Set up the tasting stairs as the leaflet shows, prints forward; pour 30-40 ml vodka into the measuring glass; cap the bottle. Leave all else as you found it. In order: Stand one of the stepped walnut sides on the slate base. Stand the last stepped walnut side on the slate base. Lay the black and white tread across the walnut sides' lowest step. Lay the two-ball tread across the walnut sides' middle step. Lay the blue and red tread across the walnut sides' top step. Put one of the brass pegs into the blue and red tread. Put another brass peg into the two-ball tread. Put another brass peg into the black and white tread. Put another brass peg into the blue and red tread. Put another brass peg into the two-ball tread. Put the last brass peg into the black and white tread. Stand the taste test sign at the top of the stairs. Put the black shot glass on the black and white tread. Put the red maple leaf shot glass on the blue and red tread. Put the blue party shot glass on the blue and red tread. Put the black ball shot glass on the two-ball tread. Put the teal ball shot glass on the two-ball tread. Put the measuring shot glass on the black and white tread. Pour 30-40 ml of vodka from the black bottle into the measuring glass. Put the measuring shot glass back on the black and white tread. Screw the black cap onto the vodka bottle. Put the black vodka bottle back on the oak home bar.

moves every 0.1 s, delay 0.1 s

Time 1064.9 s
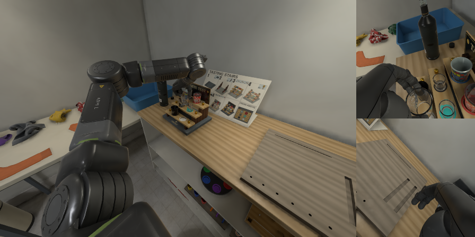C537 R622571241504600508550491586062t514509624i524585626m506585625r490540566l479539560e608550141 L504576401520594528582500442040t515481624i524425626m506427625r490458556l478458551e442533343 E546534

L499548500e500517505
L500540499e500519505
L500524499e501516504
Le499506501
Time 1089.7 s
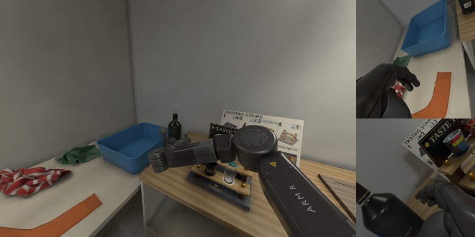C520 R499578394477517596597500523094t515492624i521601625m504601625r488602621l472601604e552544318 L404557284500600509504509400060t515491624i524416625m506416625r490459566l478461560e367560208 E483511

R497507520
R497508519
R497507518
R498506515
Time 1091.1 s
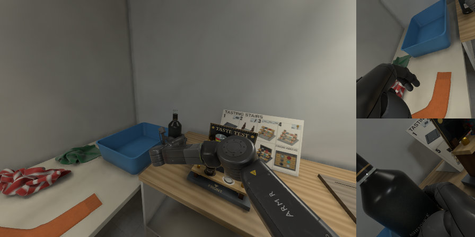C520 R496584408477518596597500523088t515495624i521597625m504599625r488599621l472601604e544552319 L404557284500600509504509400060t515491624i524416625m506416625r490459566l478461560e367560208 E483511

Rt499505500i500494500m500495500r500494500
Rt500506500i500494500m500495500r500494500
Rt500505500i500494500m500495500r500494500
Rt500505500i500494500m500495500r500494500
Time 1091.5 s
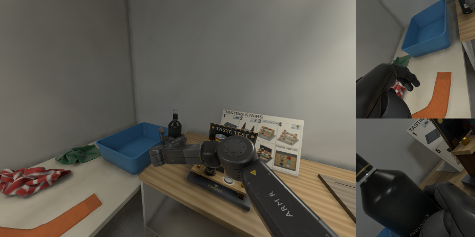C520 R496584408477517596597500523075t515502624i521590625m504593625r488591621l472599605e544552319 L404557284500600509504509400060t515491624i524416625m506416625r490459566l478461560e367560208 E483511

Rt500505500i500494500m500495500r500494500
Rt500505500i500494500m500495500r500499500
Rt500499500i500500501m500495500r500501500l500503499
Rt500499500i500501500m500495500
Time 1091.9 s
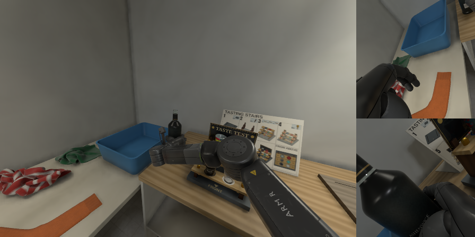C520 R496584408477517596597500523064t515506624i521584625m504587625r488587621l472599605e544552319 L404557284500600509504509400060t515491624i524416625m506416625r490459566l478461560e367560208 E483511

Rt500501500i500499500m500501500r500499500
Rt500515500i500491500m500498500r500498500l500499501
Rt501529497i500485499m500494499r500496500l500498501
Rt502538493i499480497m500489498r500494500
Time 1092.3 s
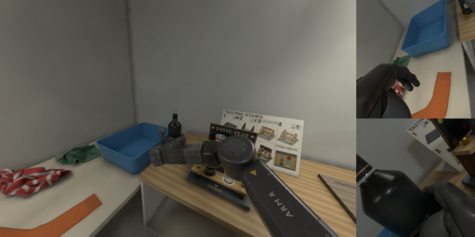C520 R496584408477517596597500523063t515507624i521584625m504586625r488588621l472600604e544552319 L404557284500600509504509400060t515491624i524416625m506416625r490459566l478461560e367560208 E483511

Ri499479497
Ri499478497m500488498r500493500
R502497499
R502490499
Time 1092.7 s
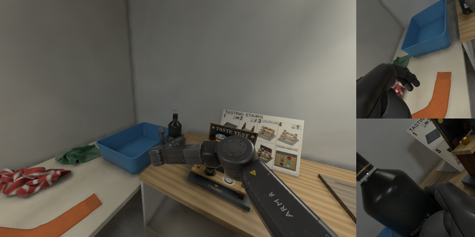C520 R496584408477517596597500523059t515511624i521584625m504585625r488587621l472599605e544552319 L404557284500600509504509400060t515491624i524416625m506416625r490459566l478461560e367560208 E483511

R502482499
R502474499
R501472498
R501480497t506535493
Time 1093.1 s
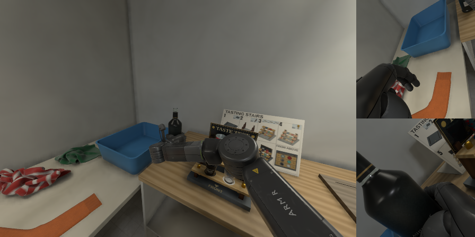C520 R496579408477518596597500523059t512511624i520583625m503585625r487588622l472599605e544550318 L404557283500600509504509400060t515491624i524416625m506416625r490459566l478461560e367560207 E483511

R501489498
hold
hold
R501474499
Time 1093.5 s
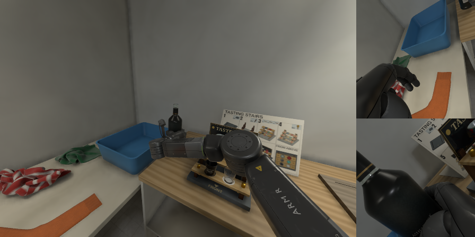C520 R496575408477517596597500523058t513511624i520583625m503585625r487588622l472599605e545548318 L404557283500600509504509400060t515491624i524416625m506416625r490459566l478461560e367560207 E483511

R501450498
R502434498500500500500
R502439497
R502439499t506535493
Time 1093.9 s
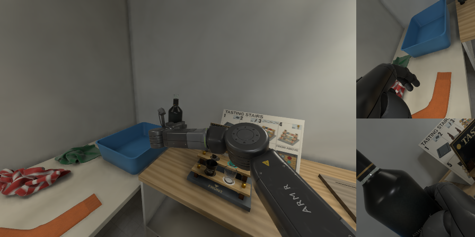C520 R496563408477517596597500523058t513511624i520583625m503585625r487588622l472599605e546540315 L404557283500600509504509400060t515491624i524416625m506416625r490459566l478461560e367560207 E483511

R501439499
R502439499
R501440498
R502440498 L502498498
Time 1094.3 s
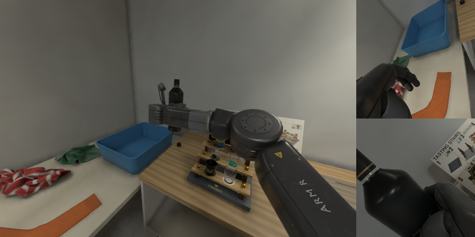C520 R496536408477518596597500523058t514511624i520583625m503585625r487587622l472599605e545530312 L404557283500600509504509400060t515491624i524416625m506416625r490459566l478461560e367560207 E483511

R502443497
R502463497
R501484498
hold
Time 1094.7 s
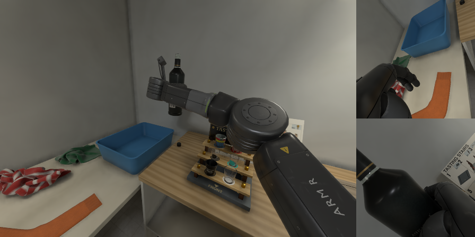C520 R496515408477518596597500523058t515511624i520583625m503584625r487587622l472599605e541524308 L404557283500600509504509400060t515491624i524416625m506416625r490459566l478461560e367560208 E483511

hold
R503497498
B501501494
B504503484
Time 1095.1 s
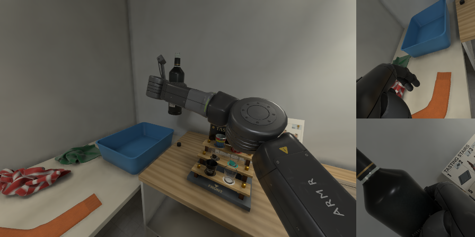C520 R496515408477518596597500523058t514511624i520583625m503584625r487587622l472599605e540524307 L404557283500600509504509400060t515491624i524416625m506416625r490459566l478461560e367560207 E483511

B507505471
B511507460
B513509450
B516511441
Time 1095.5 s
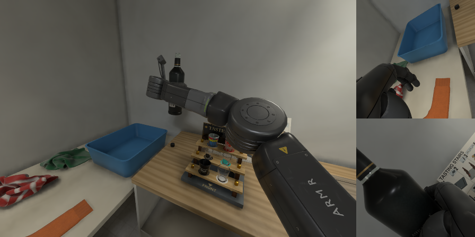C520 R496515408477517596597500523058t514511624i520583625m503584625r487587622l472599605e540525308 L404557284500600509504509400060t515491624i524416625m506416625r490459566l478461560e367560208 E483511

B517512432
B519512427
B520513423
B521514421
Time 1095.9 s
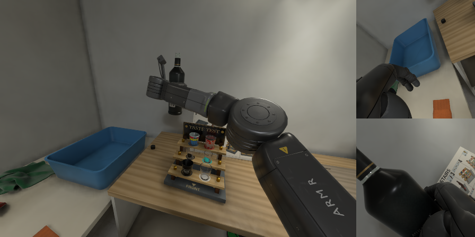C520 R496515408477517596597500523058t514511624i520583625m503584625r487587622l472599605e542524307 L404557284500600509504509400060t515491624i524416625m506416625r490459566l478461560e366560212 E483511

B521514420
B520513422
B520513425
B518512430
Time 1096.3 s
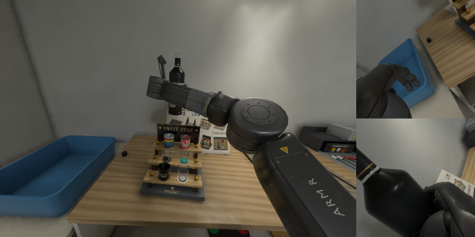C520 R496515408477517596597500523058t514511624i520583625m503584625r487587622l472599605e541524307 L405557283500600509504509400060t515491624i524416625m506416625r490459566l478461560e367560207 E483511

B516510438
B514509445
B512508455
B509506466
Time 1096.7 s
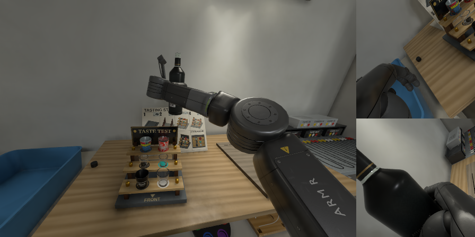C520 R496515408477517596597500523058t514511624i520583625m503584625r487587622l472599605e542524307 L405557283500600509504509400060t515491624i524416625m506416625r490459566l478461560e366560210 E483511

B506504477
B503502489
hold
hold
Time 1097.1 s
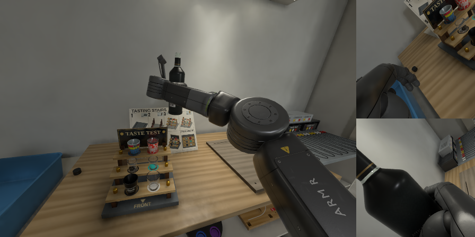C520 R496515408477517596597500523058t514511624i520583625m503584625r487587622l472599605e541524307 L405557283500600508504508400060t515491624i524416625m506416625r490459566l478461560e367560207 E483511

hold
hold
hold
hold
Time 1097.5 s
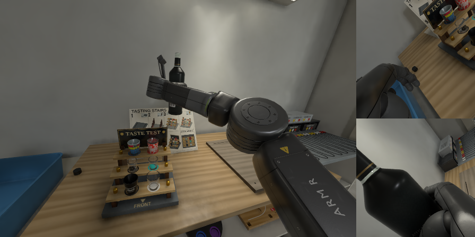C520 R496515408477517596597500523058t514511624i520583625m503584625r487587622l472599605e541524308 L404557283500600509504509400060t515491624i524416625m506416625r490459566l478461560e367560208 E483511

hold
hold
R502497498 E502506
E509526
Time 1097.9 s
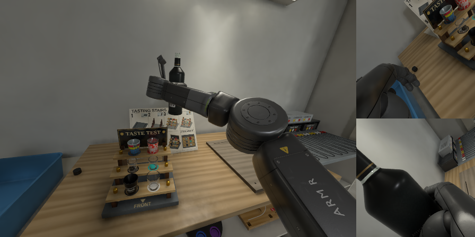C520 R496515408477517596597500523058t514511624i520583625m503584625r487587622l472599605e541524307 L404557283500600509504509400060t515491624i524416625m506416625r490459566l478461560e367560207 E483511

E520555
E529578
E531583
E524565
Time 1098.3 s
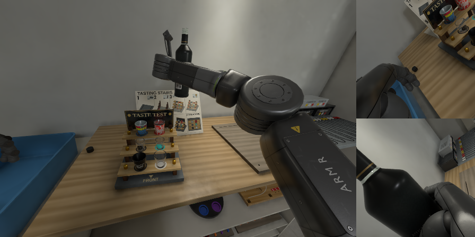C530 R507511408483517597599500517058t514511624i520583625m503584625r487587622l472599605e545520305 L408553290500600509498509400060t515491624i524416625m506416625r490459566l478461560e366556216 E487521

hold
hold
hold
hold
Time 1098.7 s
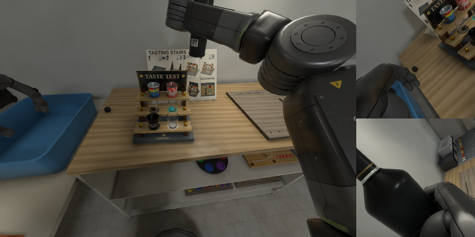C543 R522506409491517598600500509058t514511624i520583625m503584625r487587622l472599605e552515303 L413548298501600509490509401060t515491624i524416625m506416625r490459566l478461560e365550228 E491534

hold
hold
R502496495499499500500 L504500500501501501500t500499500
R501496481497493499500 L519504507505507505500t500494500i500505500m500505500
R501495466494486498500 L535508515510513509500
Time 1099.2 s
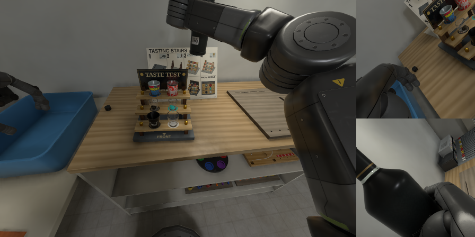C543 R522506408491518598600500509058t514511624i520583625m503584625r487587622l472599605e552514303 L414548299501600509489509401059t515490624i524416625m506416625r490459566l478461560e366550229 E491534

R502496458493483498500 L545511519513517512500t500495500i500505500
R502499458492482498500 L546511520514517512500t499500500i500501500m500500501
R498504460492482498500 L544512521514518511500t500496500i500502500m500502500r500500499l500500499
R497508462492482498500 L543513521514518511500t500499500i500502500m500502500r499500500l501500500
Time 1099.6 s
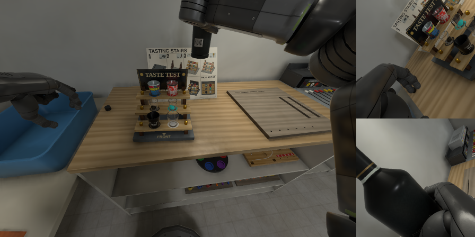C543 R521506394471526592595499531058t514511624i520583625m503584625r487587622l472599605e573509297 L429552307489596526466521408049t515485624i524421626m506420625r490459566l478461560e368552240 E491534

R498513464493482497500 L542513520514517511500t500497500
R499517465493482497500 L543513520514517511500t500492499i499505499m500504499r500500498l500499498e514508529
R499522467492482498500 L543513520514517512500t500498500i500502500m500501500r501500500l500499500
R499525469492482498500e533513488 L542512520514517512500t500501500i500499500r500500501
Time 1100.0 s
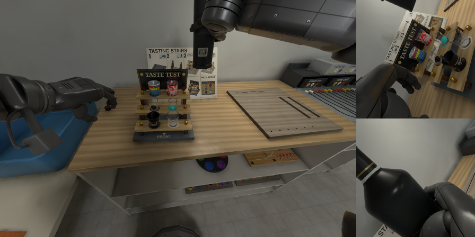C543 R520513378450536579584499554058t515511624i520583625m503584625r487587622l472599605e590510291 L447558318483587547441530425044t515482624i524424625m506423625r490460566l479461559e373555252 E491534

R499528470492481497500e531515488 L542513520514517511500l500500501
R498529470492481497500e530517488 L541513520514518511500i500499500
R498529470492482497500e527518489 L541514520514518511500
R498527470493482497500e525517488 L537511519513516510500
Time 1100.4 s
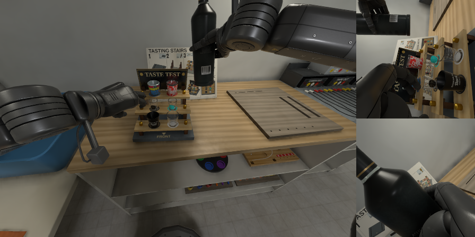C543 R518526366433545559568504574058t515511624i520583625m503584625r487587622l472599605e603517286 L464563328484572567419529449044t515482624i524423625m506423625r490460566l478460559e381560264 E491534

R498528469493482497500e523518488 L524508512508510507500
R498528470493482497500e521517488 L508502504
R497528470492482497500 L500498499501501500500
R496529470492482497500 L498498498
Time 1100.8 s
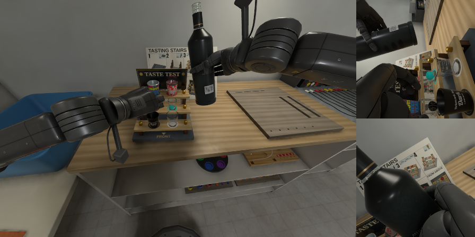C543 R517539353423552536547509588058t515511624i520584625m503585625r487587622l472599605e613524281 L475566334488563577410525465044t515483624i524423625m506423625r490460566l478460559e386563270 E491534

R497529471493482497500
R497530472493482497500
R497529472493483497500
R497531472493483497500
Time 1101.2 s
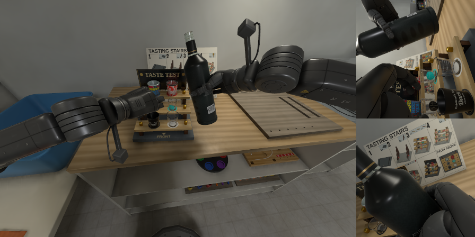C543 R516553341418557510524517596058t515511624i520584625m503585625r487587622l472599605e619533278 L475566334488562577410526466044t515483624i524423625m506423625r490460566l478460559e386564270 E491534

R498534474493484496500e505510496
R500535478493487495500
R505526483493492492500
R511515487493496488500
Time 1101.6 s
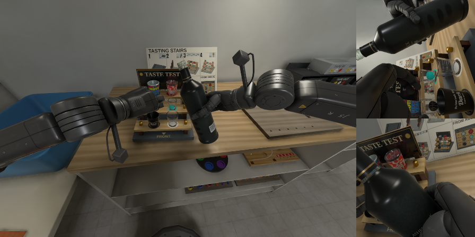C543 R515568330421560486503526596058t515511624i520584625m503585625r487587622l472599605e622538276 L475566334488562577410526466044t515483624i524423625m506423625r490460566l478460559e386564270 E491534

R514508489492498485500t505534493i502478498m500488498r500494499
R514504491493499484500
R512504492493500484500
R512506493493500484500
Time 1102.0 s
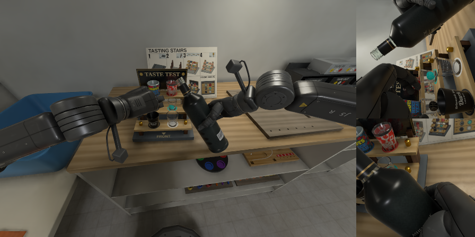C543 R521575325434571476505536593058t515511624i521584625m504585625r487588622l472599605e622537276 L475566334488562577410526466044t515483624i524423625m506423625r490460566l478460559e386563270 E491534

R511508494493500484500
R511509494493500484500
R509511494493500484500e487486511
R508512495493500485500e486487512
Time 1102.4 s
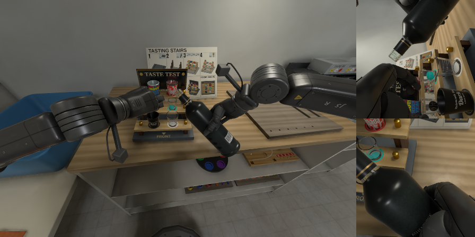C543 R526580322450581469513543589058t515511624i522584625m504585625r487588621l472599605e618533279 L475566334488562577410526466044t515483624i524423625m506423625r490460566l478460559e386564270 E491534

R505507497496500490500e490491508
hold
hold
hold
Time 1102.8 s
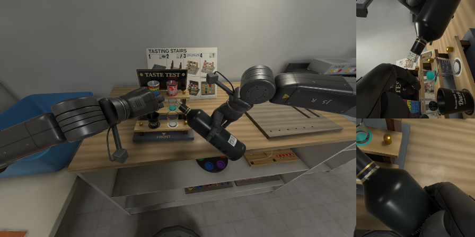C543 R529585321461584464519546587058t516511624i522584625m504585626r487588621l472599605e615530282 L475566334488562577410526466044t515483624i524423625m506423625r490460566l478460559e386564270 E491534

R500496499500500498500
hold
R499496499 L498499498
L498498498
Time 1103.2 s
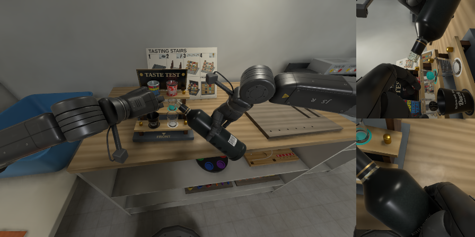C543 R529585321461585464520546587058t516511624i522584625m504585626r487588621l472599605e615530282 L475566334488562577410526466044t515483624i524423625m506423625r490460566l478460559e386564270 E491534

L498498498
hold
hold
hold
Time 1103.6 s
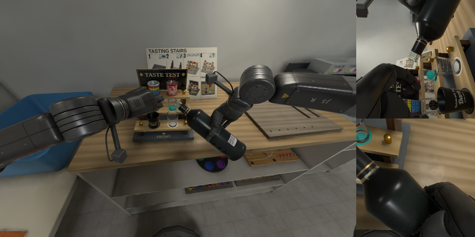C543 R529585321461585464520546587058t516511624i522584625m504585626r487588621l472599605e615530283 L474566334488562577410526466044t515483624i524423625m506423625r490460566l478460559e385564270 E491534

R502499498500499494500
R503502497500498490500
R503502497499498490500
R502500497498499493500
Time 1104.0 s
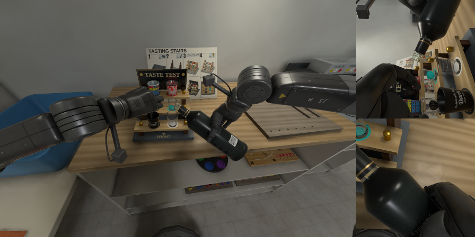C543 R530586320467587463521545587058t516511624i522584625m504585626r487588621l472599605e613529284 L474566334488562577410526466044t515483624i524423625m506423625r490460566l478460559e385564270 E491534

R502499498498500495500
R501498498499500496500t502534493i499478497m500487497
hold
hold
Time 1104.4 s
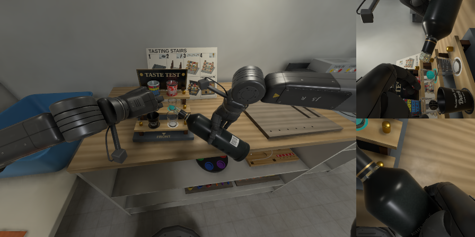C543 R531587320474588461524545586058t516511624i522584625m504585625r487588621l472599605e611527285 L474566334488562577410526466044t515483624i524423625m506423625r490460566l478460559e385564270 E491534

hold
hold
hold
R499496499
